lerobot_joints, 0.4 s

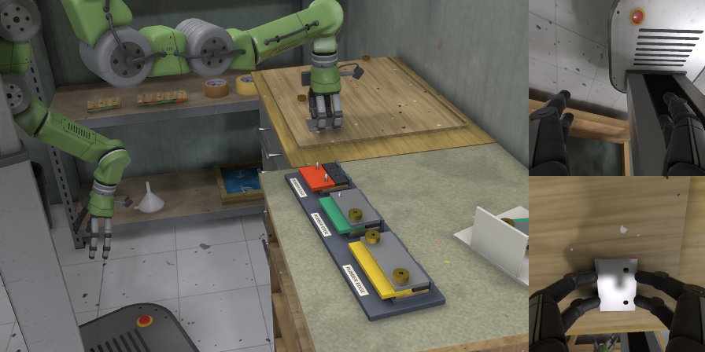R joints -3 11 57 27 141 117 -100, 592 -167 883, 1 0 -100, -43 -90 0, 46, tips 19 -31 133, 18 31 132, -18 31 132, -18 -31 133. L joints -6 -21 -11 79 158 86 -110, 59 189 552, -42 0 -91, 0 -100 0, 126, tips 18 74 147, 18 -74 147, -18 -74 147, -18 74 147. Torso joints 746. Base. Camera -165 -1153 1465, 44 74 -50, 85 -53 -5
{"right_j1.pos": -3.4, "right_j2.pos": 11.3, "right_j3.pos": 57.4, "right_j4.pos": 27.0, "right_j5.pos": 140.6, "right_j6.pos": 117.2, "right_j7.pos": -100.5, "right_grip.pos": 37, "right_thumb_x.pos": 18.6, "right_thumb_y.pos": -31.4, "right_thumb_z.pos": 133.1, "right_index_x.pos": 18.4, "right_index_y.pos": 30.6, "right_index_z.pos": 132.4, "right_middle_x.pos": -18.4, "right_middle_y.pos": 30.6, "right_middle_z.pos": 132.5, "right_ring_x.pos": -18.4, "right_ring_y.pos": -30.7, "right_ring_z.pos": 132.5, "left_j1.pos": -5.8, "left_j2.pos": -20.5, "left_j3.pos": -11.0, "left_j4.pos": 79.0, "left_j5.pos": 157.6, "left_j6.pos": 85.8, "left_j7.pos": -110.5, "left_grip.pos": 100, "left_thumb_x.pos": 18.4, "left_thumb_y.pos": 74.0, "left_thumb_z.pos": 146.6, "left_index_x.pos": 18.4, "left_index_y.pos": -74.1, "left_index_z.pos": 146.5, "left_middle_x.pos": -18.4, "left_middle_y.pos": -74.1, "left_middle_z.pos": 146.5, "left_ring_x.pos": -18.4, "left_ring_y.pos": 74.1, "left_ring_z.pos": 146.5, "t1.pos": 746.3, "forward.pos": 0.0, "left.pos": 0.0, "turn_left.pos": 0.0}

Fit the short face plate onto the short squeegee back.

{"right_j1.pos": -3.5, "right_j2.pos": 11.0, "right_j3.pos": 59.1, "right_j4.pos": 26.8, "right_j5.pos": 139.5, "right_j6.pos": 119.1, "right_j7.pos": -101.5, "right_grip.pos": 25, "right_thumb_x.pos": 18.6, "right_thumb_y.pos": -28.1, "right_thumb_z.pos": 131.5, "right_index_x.pos": 18.4, "right_index_y.pos": 24.8, "right_index_z.pos": 129.8, "right_middle_x.pos": -18.4, "right_middle_y.pos": 25.7, "right_middle_z.pos": 130.0, "right_ring_x.pos": -18.4, "right_ring_y.pos": -25.4, "right_ring_z.pos": 130.0, "left_j1.pos": -5.8, "left_j2.pos": -20.6, "left_j3.pos": -11.0, "left_j4.pos": 79.0, "left_j5.pos": 157.6, "left_j6.pos": 85.8, "left_j7.pos": -110.5, "left_grip.pos": 100, "left_thumb_x.pos": 18.4, "left_thumb_y.pos": 74.0, "left_thumb_z.pos": 146.6, "left_index_x.pos": 18.4, "left_index_y.pos": -74.1, "left_index_z.pos": 146.5, "left_middle_x.pos": -18.4, "left_middle_y.pos": -74.1, "left_middle_z.pos": 146.5, "left_ring_x.pos": -18.4, "left_ring_y.pos": 74.1, "left_ring_z.pos": 146.5, "t1.pos": 746.3, "forward.pos": 0.1, "left.pos": 0.0, "turn_left.pos": 0.0}
